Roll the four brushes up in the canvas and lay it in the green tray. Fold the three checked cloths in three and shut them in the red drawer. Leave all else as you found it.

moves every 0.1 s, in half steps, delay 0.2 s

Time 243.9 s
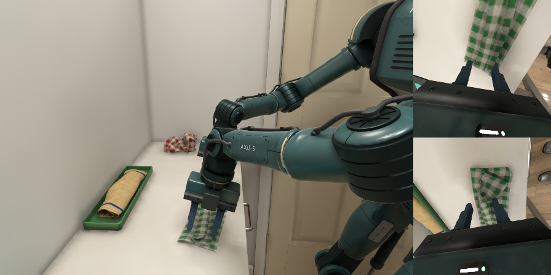C519 R501596430477597502597524489044e566541482 L495599382477597503597524489043e546525318

R498508500
hold
hold
R498502500 L496502502
R494506501 L492502503
R488506503 L487500505
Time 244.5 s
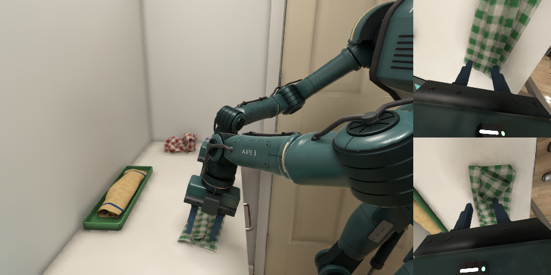C519 R500598430475597503596525489044e567543481 L494600382474597503596526489043e546527318

R485502505 L484496504
R484496504 L479492506
R484492504 L479490506
R484492504 L479490506
R483494506 L478492504
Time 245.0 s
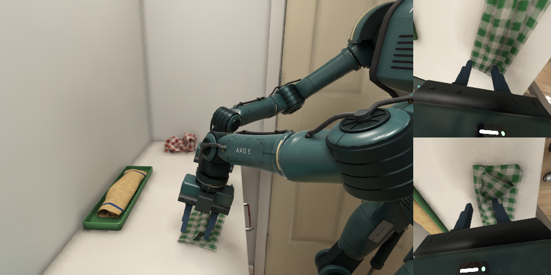C519 R497599431475597503596525489044e565542480 L491600383475597503596526489043e545526321

R484496504 L476496504
R484500502 L476500504
R482502502 L478502504
R482502504 L478504502
R482504502 L478506502
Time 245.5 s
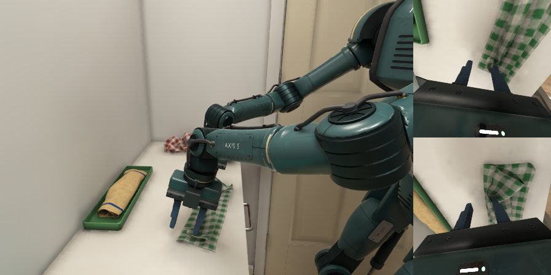C519 R492598432475597503596525489044e563540478 L484598385475597503596525489043e543526325

R484506500 L480506502
R488504501 L484504500
R492502501 L490502501
R496502502 L494502501
hold
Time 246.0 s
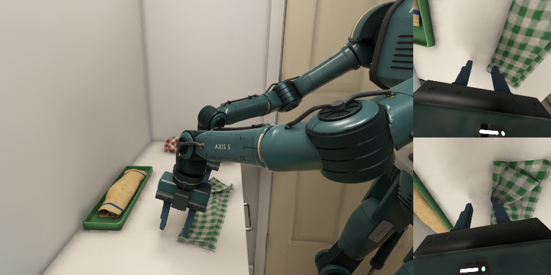C519 R488599432475597503596525489044e562539475 L479600385475597503596525489043e542526330

L500500500
hold
R500498500 L500498498
R500490500 L498492498
R498480502 L498482500
R498470504e493486513 L498468500
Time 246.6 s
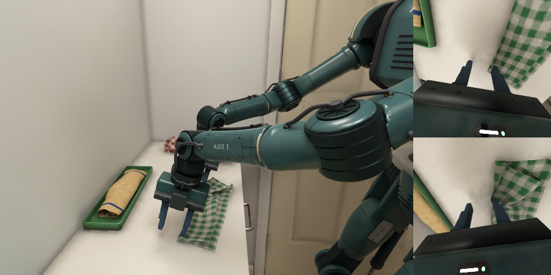C519 R487599432475597503596525489044e561539474 L478600385475597503596526489043e542526331

R498464504500500502500e494484518 L496460500500496500500e493476489
R501464508501500506500 L498460500504486502500
R505468513501500508500 L500464500508476505500
R509474515501500510500 L500468498510472505500
R511476515501500510500 L502470498512472505500
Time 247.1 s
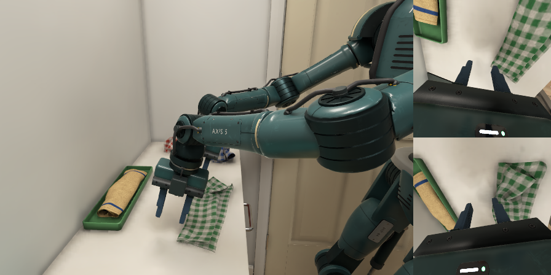C519 R487590434471596503595529490044e561536478 L477590385473596503596527497043e541522328

R510478517501500510500 L502470496512472505500
R510480517501500512500 L502470496510472505500
R510480517501500512500 L502472496510472505500
R511478515501500510500 L502472496510472503500
R509480515501500508500 L502474496510474503500
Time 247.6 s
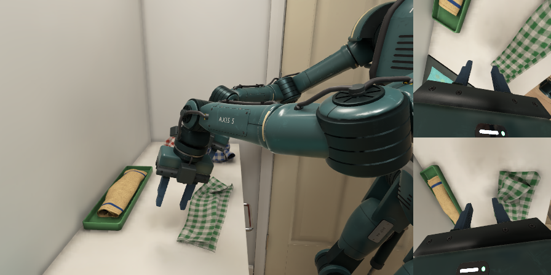C519 R490584438461592504592539490044e564537487 L478582384467594505592531526043e542521323

R509482515501500508500 L500474496508476505500
R507486511501500508500 L502480496506482503500
R505490507 L502486500504488502500
R502496504500500502500 L500494500502494502500
hold
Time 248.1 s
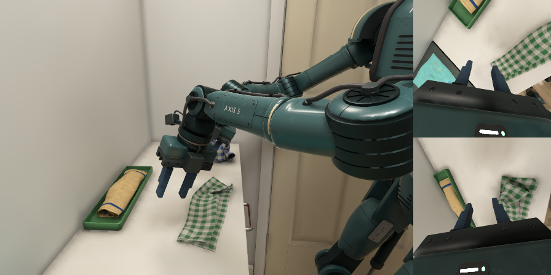C519 R492579442454589505588546490044e568537493 L479575383463593504583531547043e543520320

hold
hold
B496500500
B484500500
B469500500
B462500501
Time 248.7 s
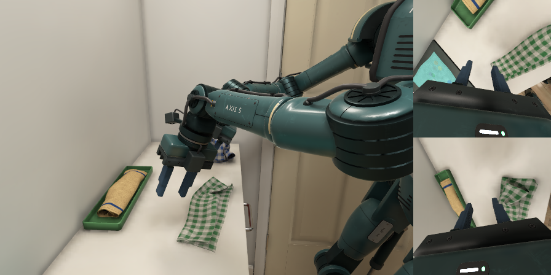C519 R493579442454588505588547490044e569537494 L479575383463593504582531548043e543520319

B466500501
B480500500
hold
hold
hold
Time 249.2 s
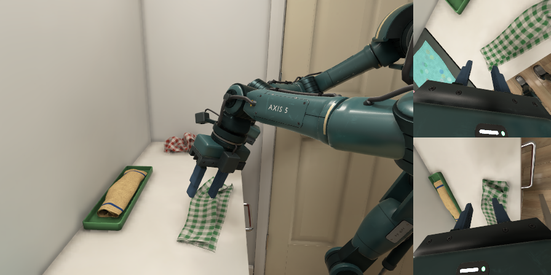C519 R510578440453588505588547490044e585537492 L496574381462593504582531548043e559520317

hold
hold
hold
R502500500500500500492
R510504501500500502500
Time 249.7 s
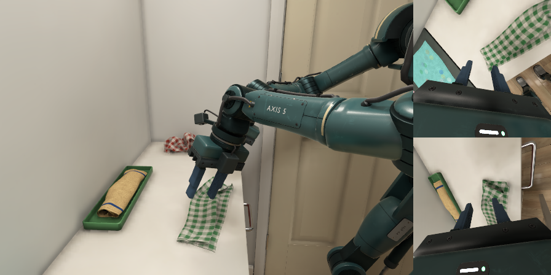C519 R509578441453588505588547490044e584537492 L495575381463593504582531548043e559520318

R522508500500500504492
R536512499501500506500
R548516503501500506500
R556520503501500508500
R560522502501500510500
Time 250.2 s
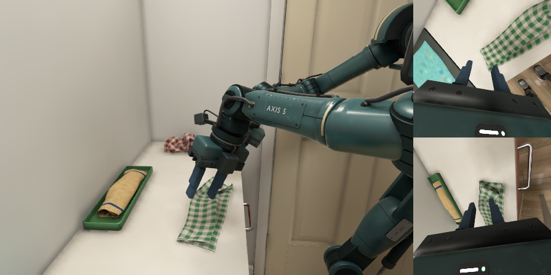C519 R513580441451587505586549490030e588539495 L495575381463593504582531548043e559520318

R562524500501500508500e551530517
R560526502501500508500e560542508
R554532503501500510500e568548501
R546538504501500510500e575546495
R537548508503498510500e577542491
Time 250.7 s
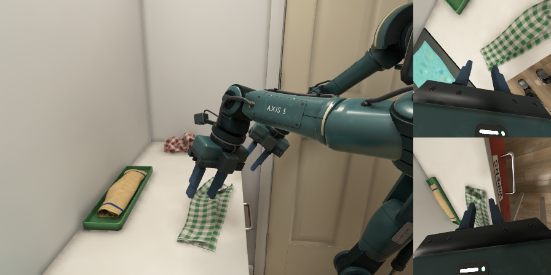C519 R530586441444583506582556491030e601547500 L495575381463593504582531548043e559520318

R531554507503498512500e578538487
R527560509501498512500e578536485
R523560508501496510500e574530483
R519562510501496510500e564522484
R513562509501498512500e556520477
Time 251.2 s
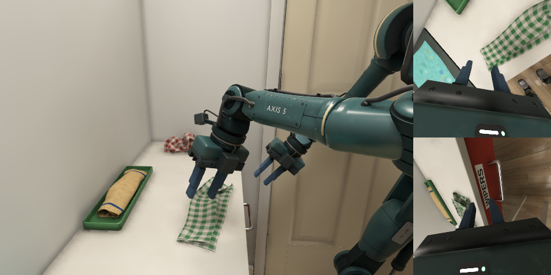C519 R540599443435576506576565493030e623558498 L495575381463593504582531548043e559520318

R501562506e546522464
R491562505e524520464
R485558505
R482550504e497512474
R484538502e498510474
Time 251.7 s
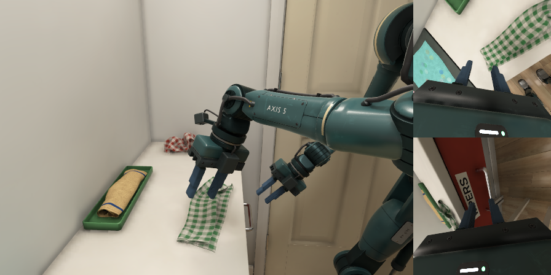C519 R541616445430571505571570494030e636564490 L495575381463593504582531548043e559520318

R490526501e500508478
R494512501
hold
R500500500
hold
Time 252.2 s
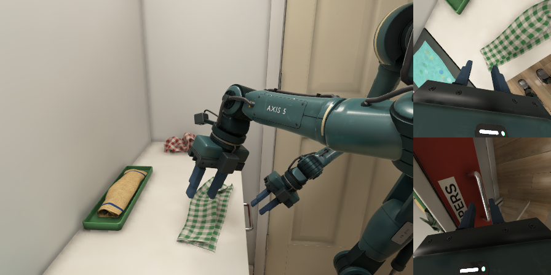C519 R538626446430571505571570494030e635567484 L495575381463593504582531548043e559520318

hold
R498502500
R496506500
R494510501
R492512501
R490514501
R488516501
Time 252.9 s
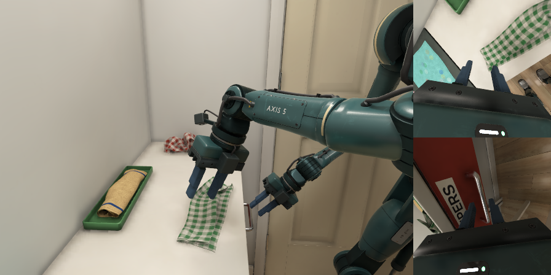C519 R537627446430571506571570494030e635567484 L495575381463593504582531548043e559520318

R488518503
R488516501
R488516501
R488514501
R488512503
